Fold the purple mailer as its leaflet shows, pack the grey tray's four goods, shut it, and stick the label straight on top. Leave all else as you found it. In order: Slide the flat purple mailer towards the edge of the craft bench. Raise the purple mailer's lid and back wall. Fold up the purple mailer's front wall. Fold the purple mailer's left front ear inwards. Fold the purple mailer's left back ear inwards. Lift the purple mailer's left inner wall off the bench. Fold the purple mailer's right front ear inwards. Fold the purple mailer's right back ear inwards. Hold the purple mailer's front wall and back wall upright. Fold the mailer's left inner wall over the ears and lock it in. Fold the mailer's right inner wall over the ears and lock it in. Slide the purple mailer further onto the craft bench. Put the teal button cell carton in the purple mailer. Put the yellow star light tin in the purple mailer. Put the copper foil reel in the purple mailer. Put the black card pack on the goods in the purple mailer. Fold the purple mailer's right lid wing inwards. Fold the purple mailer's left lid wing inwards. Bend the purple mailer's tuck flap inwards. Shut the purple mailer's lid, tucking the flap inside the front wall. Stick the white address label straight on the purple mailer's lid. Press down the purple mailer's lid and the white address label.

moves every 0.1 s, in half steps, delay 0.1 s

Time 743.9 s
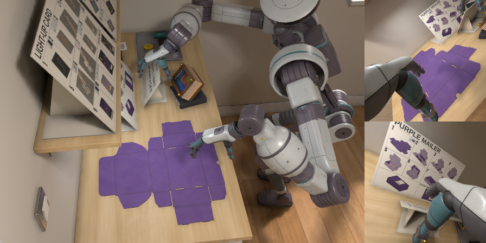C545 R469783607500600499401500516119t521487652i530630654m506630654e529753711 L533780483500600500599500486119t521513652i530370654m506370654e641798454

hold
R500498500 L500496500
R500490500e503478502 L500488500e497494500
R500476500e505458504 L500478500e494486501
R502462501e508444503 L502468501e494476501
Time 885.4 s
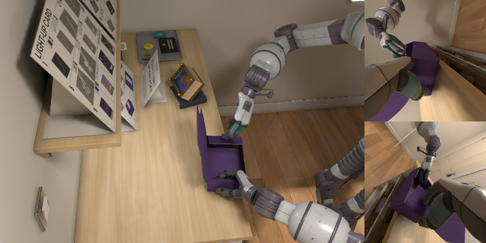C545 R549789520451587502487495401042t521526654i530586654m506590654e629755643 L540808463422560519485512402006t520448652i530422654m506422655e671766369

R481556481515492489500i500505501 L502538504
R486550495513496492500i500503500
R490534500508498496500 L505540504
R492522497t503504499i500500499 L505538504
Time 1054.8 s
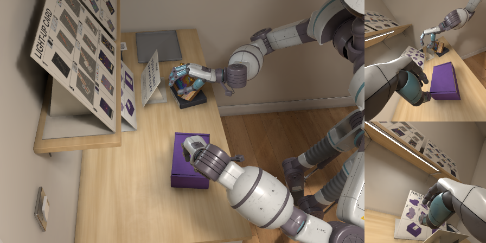C545 R496756555425566501435426519034t522531653i530585655m506586654e605764652 L513757455493598519536520409026t521465653i530419655m506419654e617752378

B501478499
B501475499
B501472499
B501469500
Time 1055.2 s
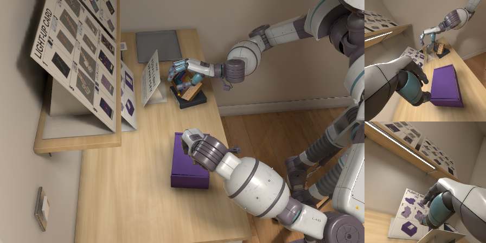C545 R495756564425566501435426519034t522531653i530585655m506586654e604764661 L512757464493598519536520409026t521465653i530419655m506419654e616752387

B502467500
B502465500
B502463499
B502461499
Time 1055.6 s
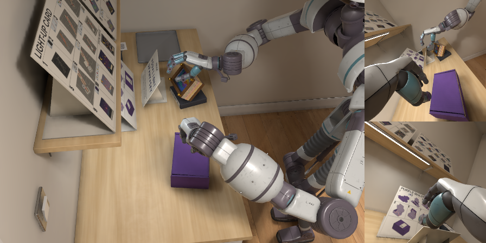C545 R493756578425566501435426519034t522531653i530585655m506586654e602764674 L510757478493598519536520409026t521465653i530419655m506419654e614752400

B502460499
B502459500
B502459499
B502459499
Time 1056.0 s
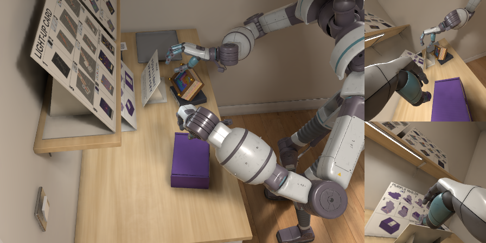C545 R491756594425566501435426519034t522531653i530585655m506586654e601764690 L508757494493598519536520409026t521465653i530419655m506419654e612752416

B502459499
B502459500
B502461500
B502462499
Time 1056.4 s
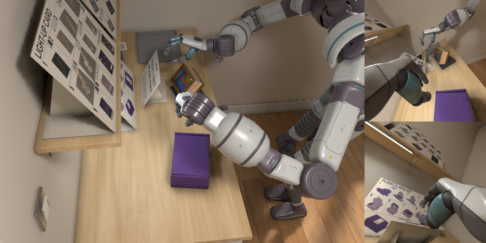C545 R490756611425566501435426519034t522531653i530585655m506586654e599764707 L506757511493598519536520409026t521465653i530419655m506419654e609752433

B501464499
B501466499
B501468500
B502471500
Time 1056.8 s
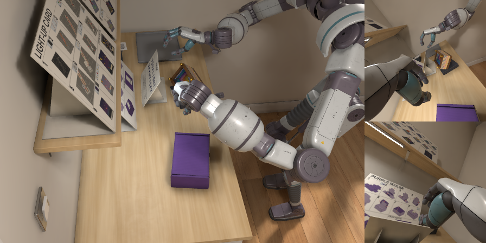C545 R488756627425566501435426519034t522531653i530585655m506586654e598764722 L504757527493598519535520409026t521465653i530419655m506419654e607752448

B502474500
B501477499
B501480499
B501484500
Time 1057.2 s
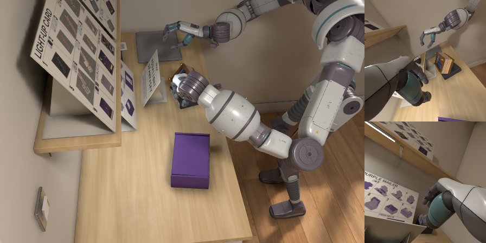C545 R486756638425566501435426519034t522531653i530585655m506586654e596764733 L502757538493598519535520409026t521465653i530419655m506419654e606752459

R501498498 B501487500
B500491500
B500495500
hold
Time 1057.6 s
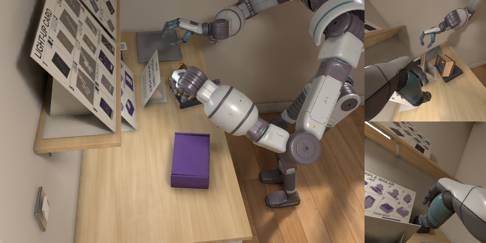C545 R486756644425566501436426519034t522531653i530585655m506586654e596764739 L502757544493598519535520409026t521465653i530419655m506419654e605752465

L501500498502500501500
hold
hold
L500500500
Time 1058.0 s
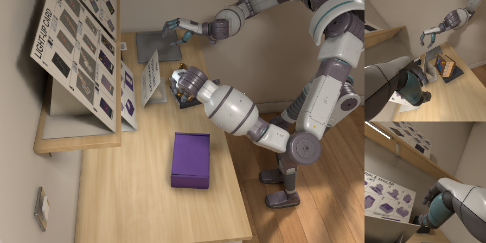C545 R486756644425566501436426519034t522531653i530585655m506586654e596764739 L502757544492598519535521409026t521465653i530419655m506419654e605753465

hold
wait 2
Ri500502500m500499500
Rt499491502i498512502m500490494
Rt500476502i496527502m501477476
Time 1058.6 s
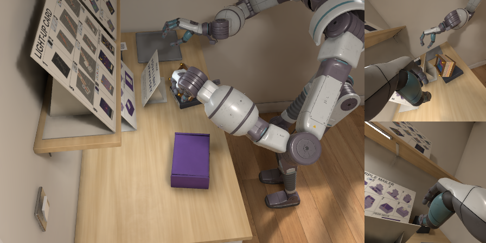C545 R486756644425566501436426519034t522531653i530585655m506585654e596764739 L502757544492598519535521409026t521465653i530419655m506419654e605753465

Rt500463500i494533500m502471454
Rt501469498i494529497m502480450
Rt500477497i495519496m501491468
Rm501500484
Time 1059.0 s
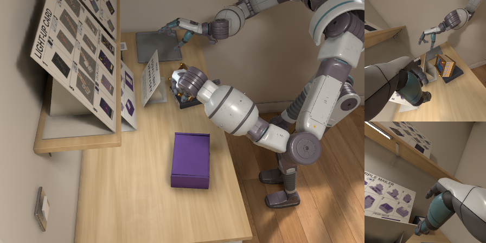C545 R486756644425566501436426519070t521497654i524620656m508555610e596764739 L502757544492598519535521409026t521465653i530419655m506419654e605753465

Rm500500494
hold
Rm500500498
hold
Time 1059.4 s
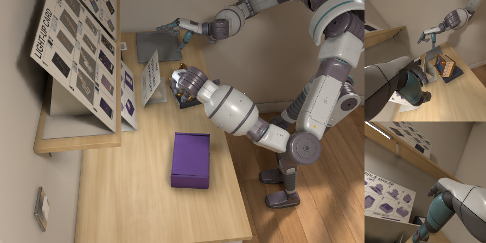C545 R486756644425566501436426519084t521487652i521628653m508554593e596764739 L502757544492598519535521409026t521465653i530419655m506419654e605753465

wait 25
R492504511t500509502i500497501
R481508526500500503500t500513501i500493501
R469514542499502504500t500515501i500490501
R463518555499502504500t500513500i500490500e519480529
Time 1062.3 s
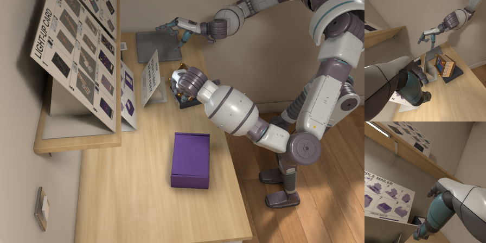C545 R483757647424565502436425519071t521497653i521622655m508555593e597763741 L502757544492598519535521409026t521465653i530419655m506419654e605753465

R458522561499502504500t500511500i500491500e518476533
R457520563500502507500t500511500i500490500e518476530
R457522563500502507500t500511500i500489500
R454518563500502507500t500511500i500489500
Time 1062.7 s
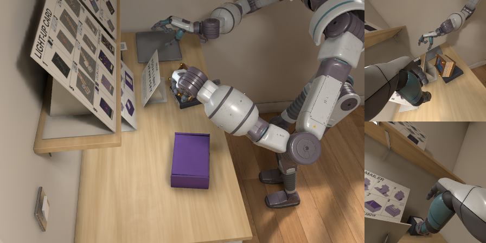C545 R475761660422562503440423520051t521511653i522610655m508555593e600759746 L502757544492598519535521409026t521465653i530419655m506419654e606753465

R454520563498502506500t500511500i500489500
R457522563498502506500t500509500i500489500e511486518
R457522563499502504500t500509500i500489500
R456520564501502506500t500508500i501489500
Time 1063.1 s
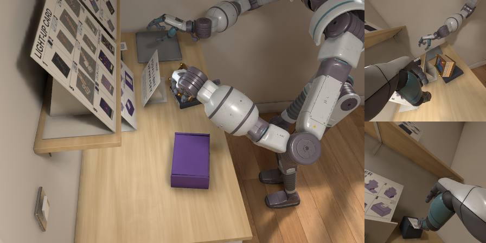C545 R466765673419559503443421522032t521523653i522596655m508555593e603757750 L502758544492598519535521409026t521465653i530419655m506419654e606753465

R454520563500502507500t500508500i501489500
R454522563500502507500t500501500i500496500e504496505
R455522561500502507500t501513497i502486497m500500497e500496503
R455524559t500499500i500498500m500500501
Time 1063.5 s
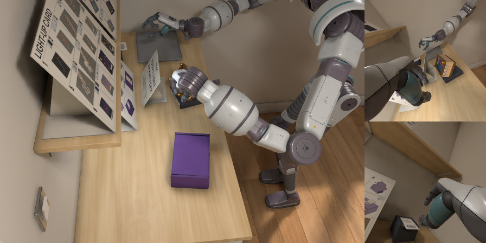C545 R456769686417555504447418522020t521530653i522585655m508554593e604755752 L502757544492598519535521409026t521465653i530419655m506419654e605753465

R456538550499500504500t500502501m500500501
R456548540499502504500t501506499i501494499m500499500
R462562522t500499500i500501500m500500501e488530469
R464568508t500499500e485532467
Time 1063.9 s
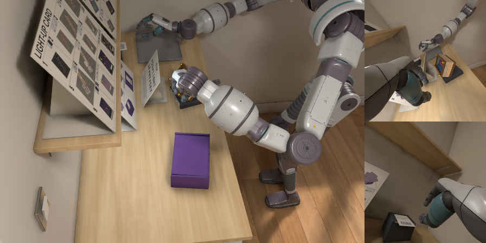C545 R447777696415553505449417523009t522536652i524578654m509554592e603758749 L502757544492598519535521409026t521465653i530419655m506419654e605753465

R468572499499500502500e484536461
R469574495e482538457
R465558494e476530458
R461548492e472524460
